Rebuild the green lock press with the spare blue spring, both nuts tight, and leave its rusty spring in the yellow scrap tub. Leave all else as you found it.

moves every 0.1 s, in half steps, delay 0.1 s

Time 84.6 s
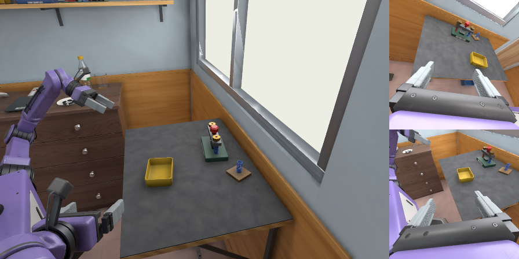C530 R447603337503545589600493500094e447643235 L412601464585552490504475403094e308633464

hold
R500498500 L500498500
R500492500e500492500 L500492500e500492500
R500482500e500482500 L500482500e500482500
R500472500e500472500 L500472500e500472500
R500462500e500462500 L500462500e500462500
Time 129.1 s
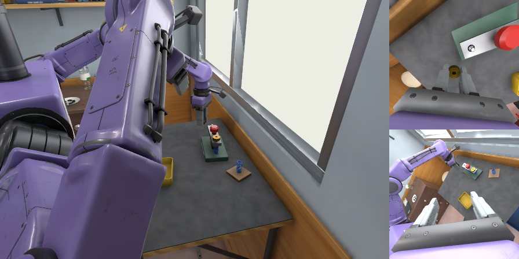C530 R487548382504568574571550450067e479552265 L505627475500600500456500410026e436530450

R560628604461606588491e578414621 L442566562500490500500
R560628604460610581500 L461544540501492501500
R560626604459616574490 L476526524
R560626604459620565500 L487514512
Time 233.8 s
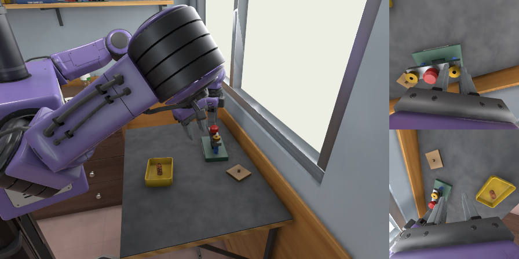C530 R501601411519595525422530445038e496520319 L517621461500600500537500593026e437541459

L499504499500644500500
L497504500501644501500e494524524
L497504500500644500500
L497504500500644500500
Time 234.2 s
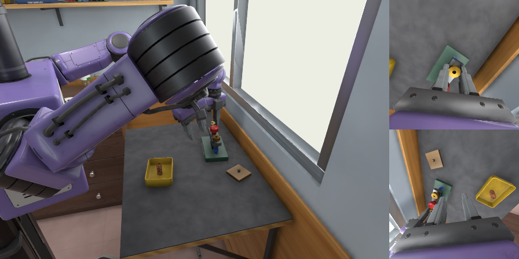C530 R501601411519595525422530445038e496520319 L517621461500600500592500539026e436544463

L497504500500644500500
L499504501500644500500
L499504501500644500500
L499504501500644500500e493526517
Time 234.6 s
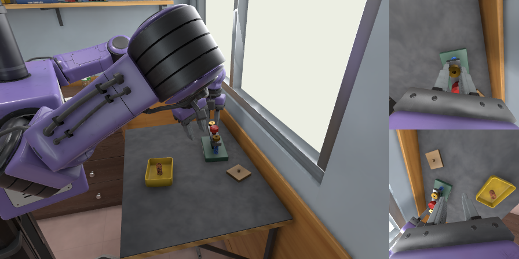C530 R501601411519595525422530445038e496520319 L517621461500600500593500463026e435547466

L499504501500644500500
L499504501500644500500
L499504501500642500500
L500504503500642500500
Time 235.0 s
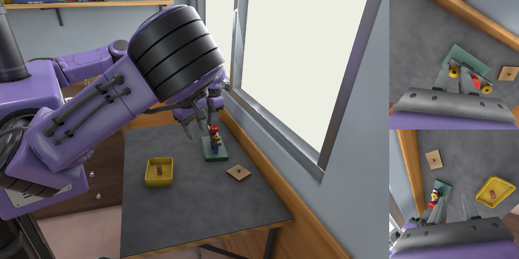C530 R501601411519595525422530445038e496520319 L516621461500600500539500408026e434550468

L500504503500636500500e498526510
L499504501500600500500
L500504500500558500500
hold
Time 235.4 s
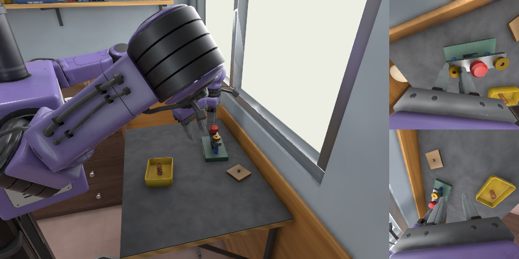C530 R501601411519595525422530445038e496520319 L516621461500600500468500405026e434554469

hold
hold
hold
L500504500500502500510
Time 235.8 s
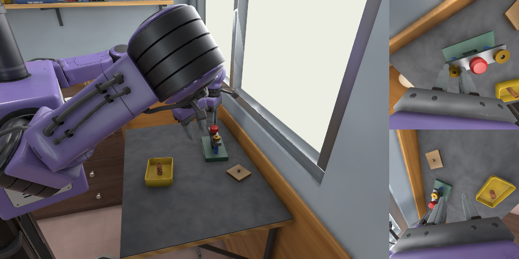C530 R501601411519595525422530445038e496520319 L516621461500600500459500409026e434554470

L500504500500502500509
hold
hold
L500498500500476500500
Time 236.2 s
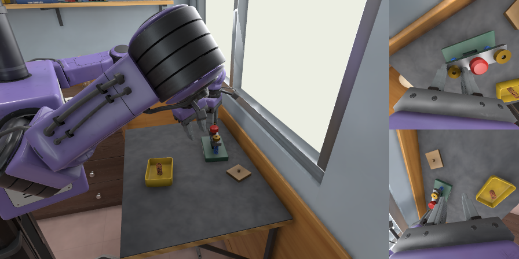C530 R501601411519595525422530445038e496520319 L516622461500600500458500409035e434555470

L500498500500434500500
L500498500500394500500
L500500500500370500500e500482494
L500500500500362500500
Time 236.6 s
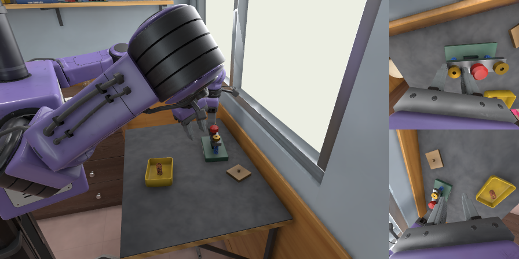C530 R501601411519595525422530445038e496520319 L516621461500600500493500400035e434553469

L500500500500360500500
L500498500500360500500
L500498500500358500500
L500498500500358500500e504480489
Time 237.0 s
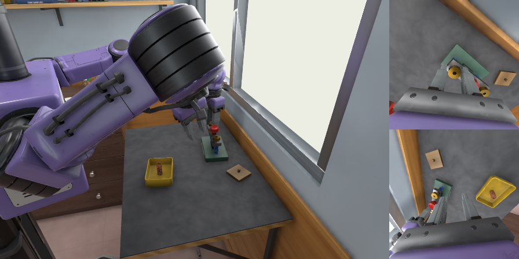C530 R501601411519595525422530445038e496520319 L517621461500600500565500424035e434550468

L500498500500358500500
L500500500500358500500
L500500500501358501500
L500500500501358501500
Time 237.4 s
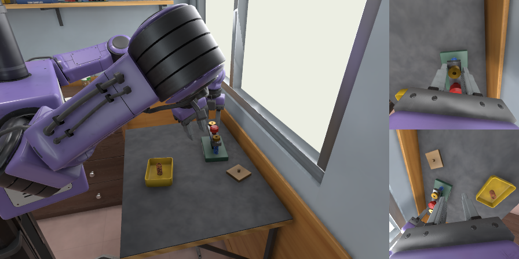C530 R501601411519595525422530445038e496520319 L517621461500600500600500492035e435546466

L500498500500360500500e505484485
L500498500500358500500
L499498501500358500500
L500500500500358500500
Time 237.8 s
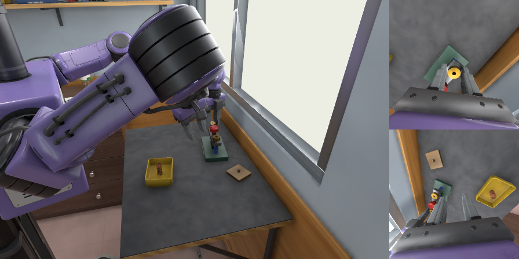C530 R501601411519595525422530445038e496520319 L517621461500600500576500565035e436543463

L500500500500358500500
L500498500500360500500
L500498500500358500500
L500498500500360500500e506488479
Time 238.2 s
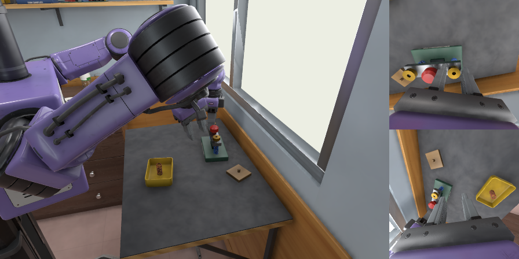C530 R501601411519595525422530445038e496520319 L517621461500600500508500600035e437540459

L500500500500358500500
L500500500500358500500
L500498500500358500500
L500498500500358500500
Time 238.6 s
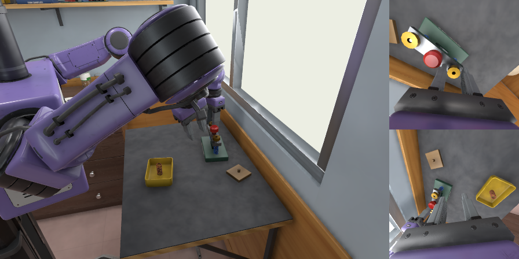C530 R501601411519595525422530445038e496520319 L517621461500600500428500569035e438538454

L500498500500358500500
L500498500500360500500
L500500500500360500500
L500500500500360500500
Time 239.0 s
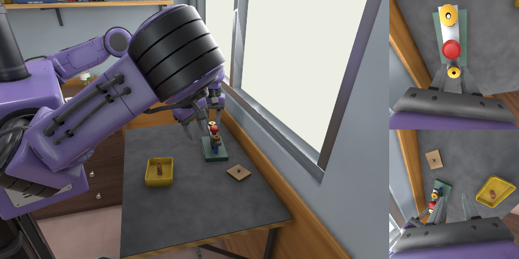C530 R501601411519595525422530445038e496520319 L517621461500600500400500498035e439536449

L500500500500358500500e506496479
L500498500500358500500
L500498500500358500500
L500500500500382500500
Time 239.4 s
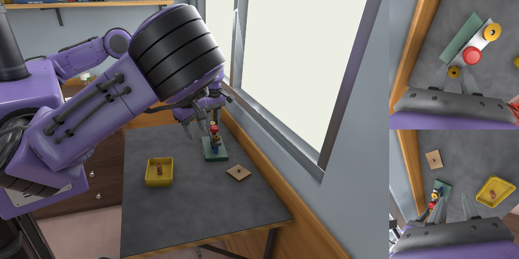C530 R501601411519595525422530445038e496520319 L517621461500600500424500435035e440536446

L500500500500424500500
hold
hold
L500500500500498500480
